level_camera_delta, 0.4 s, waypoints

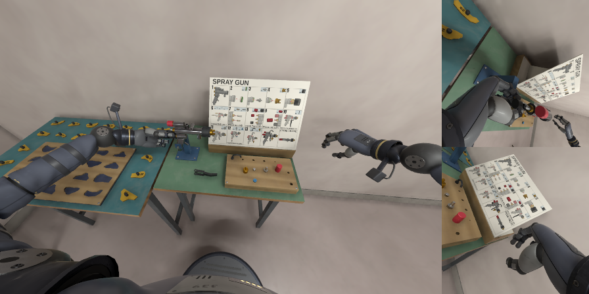R 419 421 369, 4 91 41, -51 -34 79, 30, tips 15 24 125, 24 69 126, 6 69 125, -10 40 66, -22 39 60. L -192 402 429, 100 0 -9, -7 -67 -74, 14, tips 16 -32 124, 24 -61 125, 6 -62 125, -10 -40 63, -22 -40 57. Base. Camera 1393, 0 74 67, 100 0 0

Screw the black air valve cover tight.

R499500500500500500501t500500500i499501500m500500500r500500500l500500500 L498501501598500491486t501481493i498510496m500510496r500500497l501499497 B500500500
